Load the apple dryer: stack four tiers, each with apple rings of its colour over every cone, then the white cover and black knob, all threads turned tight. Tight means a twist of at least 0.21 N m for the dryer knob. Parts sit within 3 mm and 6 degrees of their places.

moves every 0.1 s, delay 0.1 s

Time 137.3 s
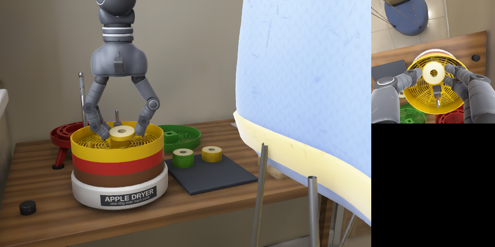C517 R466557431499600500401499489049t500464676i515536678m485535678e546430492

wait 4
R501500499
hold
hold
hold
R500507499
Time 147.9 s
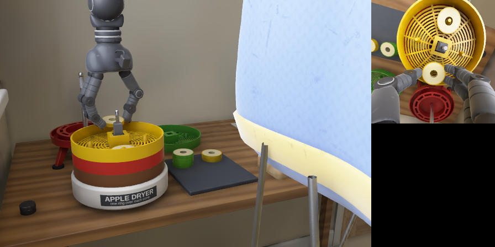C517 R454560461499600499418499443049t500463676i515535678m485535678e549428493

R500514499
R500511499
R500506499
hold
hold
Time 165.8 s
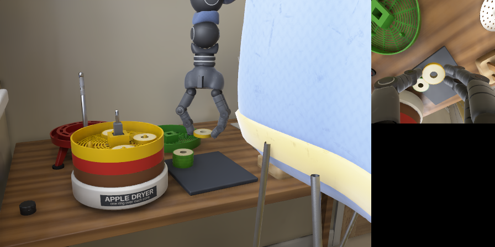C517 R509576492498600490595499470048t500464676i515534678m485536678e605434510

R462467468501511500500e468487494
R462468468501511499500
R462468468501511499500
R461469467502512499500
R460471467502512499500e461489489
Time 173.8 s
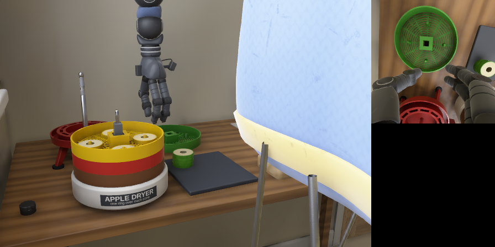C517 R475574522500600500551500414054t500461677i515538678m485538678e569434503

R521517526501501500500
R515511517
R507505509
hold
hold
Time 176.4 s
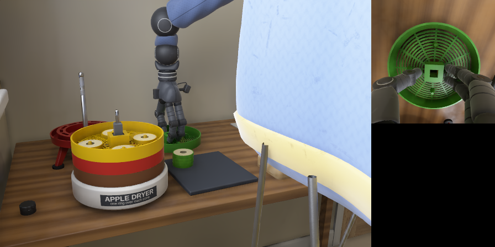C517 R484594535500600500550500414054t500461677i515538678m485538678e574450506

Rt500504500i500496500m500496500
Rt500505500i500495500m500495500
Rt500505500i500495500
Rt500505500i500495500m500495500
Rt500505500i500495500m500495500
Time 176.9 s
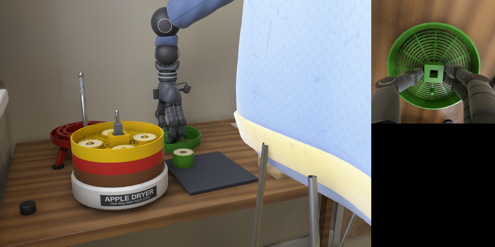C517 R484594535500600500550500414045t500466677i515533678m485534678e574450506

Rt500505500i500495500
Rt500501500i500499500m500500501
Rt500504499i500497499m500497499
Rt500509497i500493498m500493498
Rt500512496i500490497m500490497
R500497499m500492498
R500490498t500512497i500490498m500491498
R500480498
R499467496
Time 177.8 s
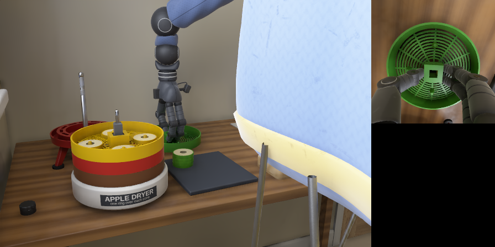C517 R484593535500600500550500413038t500470676i515530678m485531678e575450506

R498458492500501500500
R496450486500502500500e504471499
R494449479500502500500e504469498
R492448472500502500500e502471497
R491452466499503500500e501476497
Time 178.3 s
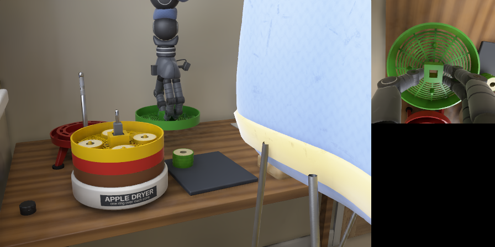C517 R483571530499600501548501412038t500470676i515530678m485530678e579435507

R490457461499503499500e498479496
R488462457499502499500e495481495
R487466453499502499500e491483494
R486470451499503500500e490485494
R485474448500503500500
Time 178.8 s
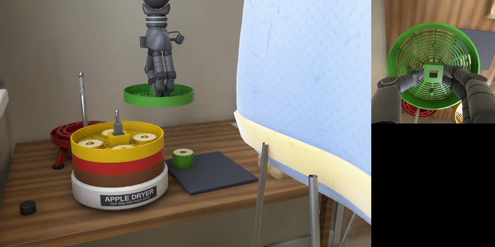C517 R478550509499600501544501410038t500470676i515530678m485530678e579423504

R485479447500502499500
R484482445499502499500
R485485445499503500500
R485490444e477497491
R484493444500502500500e471488486
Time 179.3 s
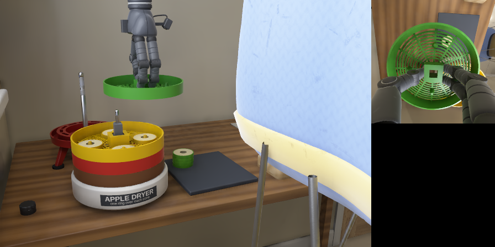C517 R470540482499600501540501408038t500470676i515530678m485530678e571417501

R484497444500503499500e467483482
R485499446e469490484
R487502453499502500500e475501489
R489503462
R493503474
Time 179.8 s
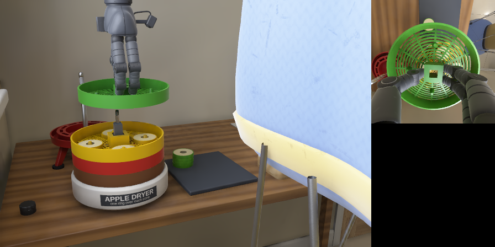C517 R462539454500600501536501407038t500470676i515530678m485530678e555412492

R495502482
R497500490
hold
hold
hold
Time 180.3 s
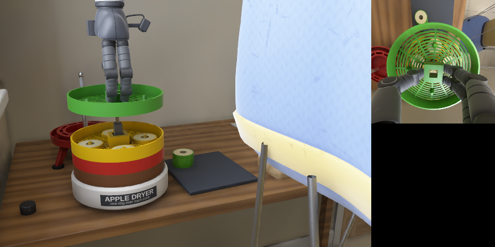C517 R460540446499600500536500407038t500470676i515530678m485530678e550413491

R500499499
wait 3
R499508497500500499500
R498517497501500498500
R498521497
R499519498
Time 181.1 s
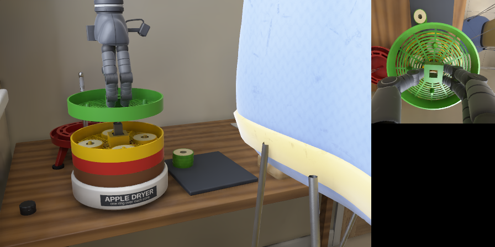C517 R460544446501600500536500407038t500470676i515530678m485530678e548416490

R501516499
R500513499
R500512498e495508499
R500512498
R499512499
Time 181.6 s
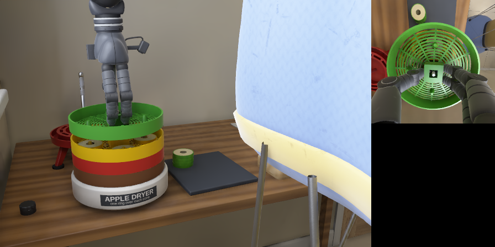C517 R460553446501600501536500407038t500470676i515530678m485531678e546422491

R499511499
R500506499
hold
hold
R499500498t500506499i500495499m500495499
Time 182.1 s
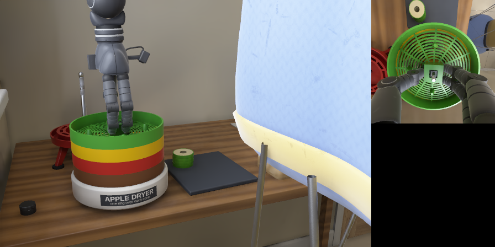C517 R460558446501600501536500407038t500470676i515530678m485531678e545424491

Rt500501500i500500501m500500501
R499500499500500499500t500499500i500502500m500502500
Rt500497500i500503500m500503500
Rt500496499i500504499m500504499
R500499498t500492500i500506500m500507500
Ri500505500m500504500
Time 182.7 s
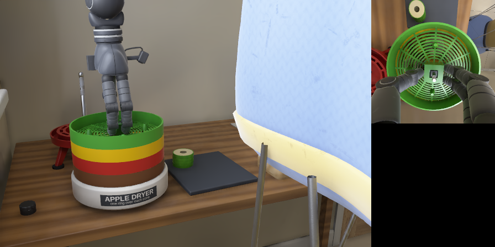C517 R459558446502600500536500407046t500466676i515534678m485534678e544425490

Rt500496500i500503500
hold
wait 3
R500493499
R500484499
R505473501
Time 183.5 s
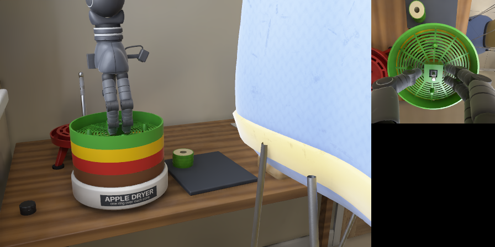C517 R459556446502600500536500407054t500461676i515538678m485538678e545424490

R515465506501499499500
R528467514501497499500e528474507
R538479520500495498500e537478512
R545493525500494497500
R546505527501494497500
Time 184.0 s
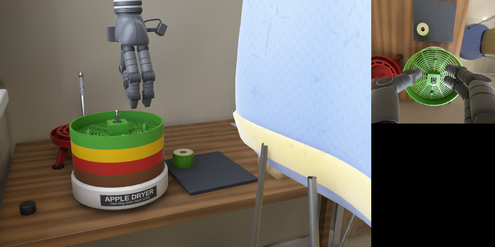C517 R473543453503600502540500409054t500461676i515538678m485538678e557413494

R544516527501494496500
R540524526501494496500
R535531526501494497500e521515511
R528537526502494497500
R519539526502494498500
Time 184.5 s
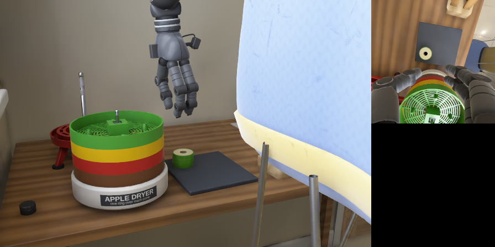C517 R494555468508600504550499414054t500461676i515538678m485538678e573416501

R510540524502494498500
R502534519501496498500
R497524513501498499500
R495512507
hold
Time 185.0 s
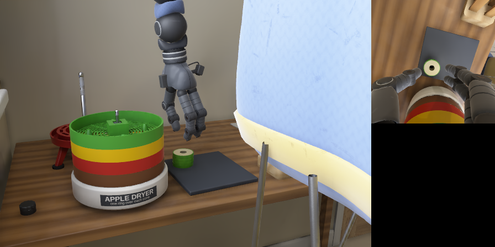C517 R497572479511599506557499418054t500461676i515538678m485538678e574427504

hold
hold
hold
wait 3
R498508499t500495500i500505500m500505500e494506499
R497518499
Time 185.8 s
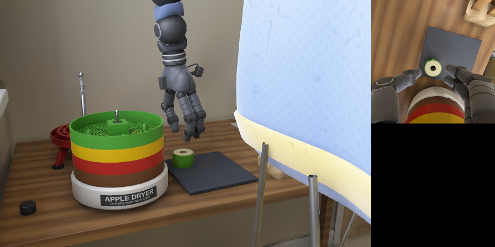C517 R497573479510599506557499418054t500461676i515538678m485538678e573428504

R498524499i500504500
R499524499
R500522498
R499518499
R500510498
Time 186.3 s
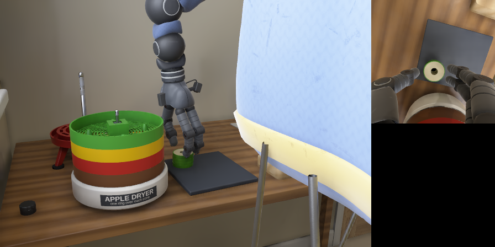C517 R496584479511599506556499417063t500456676i515542678m485542678e570436504

hold
hold
Rt500504500i500496500m500496500
Rt500505500i500495500m500495500
Ri500495500
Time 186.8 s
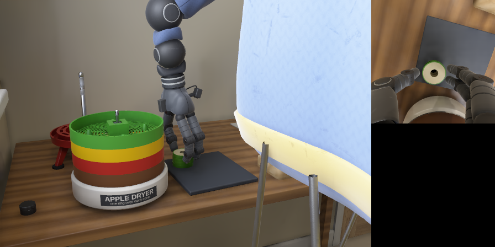C517 R496587479510599506557499417061t500458676i515541678m485541678e570438504

Rt500505500i500495500m500495500
Rt500505500i500495500m500495500
Rt500505500i500495500m500495500
Rt500501500i500499500m500499500
Rt500504499i500497499m500498499
R500498499
R501490497t500505499i500496499m500496499
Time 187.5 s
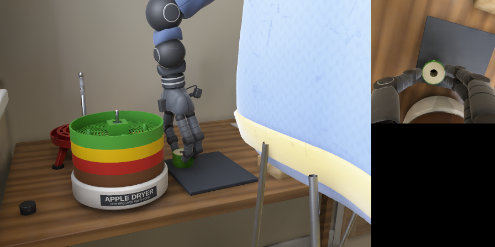C517 R496587479510599506557499418051t500463677i515536678m485536678e570438504

R502479493e503485499
R506466486e507476499
R509457478499500501500e514472500
R506451474e513471499
R500449472499500501500e507471496
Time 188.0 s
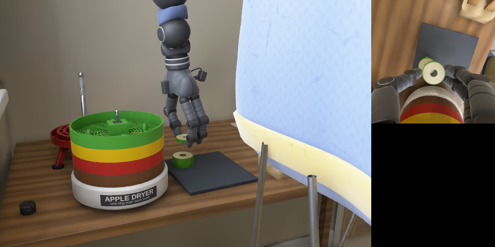C517 R499572473509599506557500418050t500463676i515535678m485535678e573429504

R491450471498500501500e501470493
R483452472498500501500
R474457472498500501500
R466461472498500501500
R459469474498500501500e472486486
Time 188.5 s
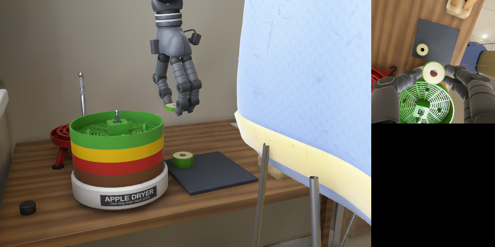C517 R491548458506600504557500418050t500463676i515535678m485535678e572413500

R453476475499500502500e467490484
R449485477499500502500e462498483
R447493478498500502500e461505483
R447501480498500502500e460510483
R448508481499500503500
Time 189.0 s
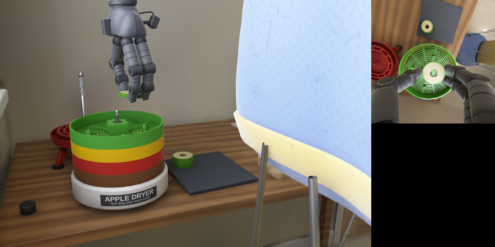C517 R466539447504600501557499418050t500463676i515535678m485535678e554409491

R452516484
R460521487500500502500
R474520491
R486515495500500502500
R495508498
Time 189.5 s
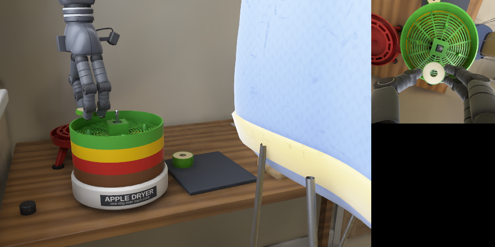C517 R445548440502600500557499418049t500463676i515535678m485535678e535417483

R500502499
hold
hold
hold
hold
hold
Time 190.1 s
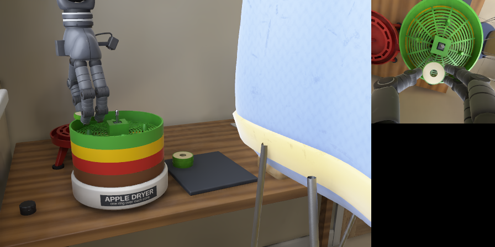C517 R445550440500600500557500418049t500463676i515535678m485535678e535419483

hold
hold
R501500499
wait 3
R499507499
R499516499
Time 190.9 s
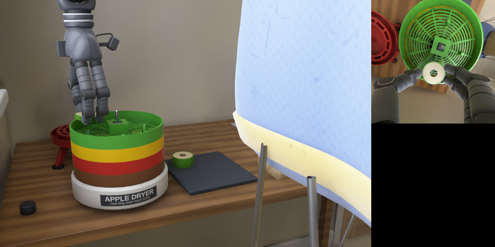C517 R445550440500600500557500418049t500463676i515535678m485535678e535420483

R500520499e495513500
R501517499
R500510499
R500503498
R500499499500500500500
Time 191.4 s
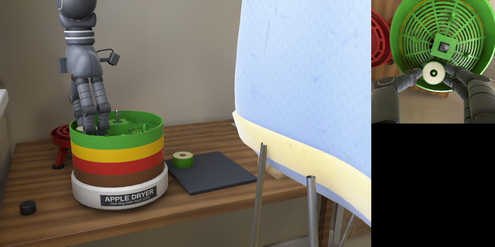C517 R445559441500600500557500418049t500463676i515535678m485535678e533425483

hold
R500499499
hold
hold
R499499498
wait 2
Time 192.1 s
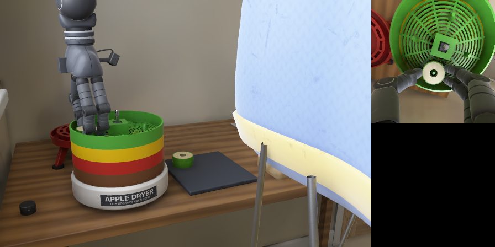C517 R445559440500600500557499418049t500463676i515535678m485535678e533425483

hold
Rt500502500i500498500m500499500
Rt500501500i500499500m500499500
Rt500498500i500502500m500502500
Rt500498500i500502500m500502500
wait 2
Ri500501500
hold
R500493499
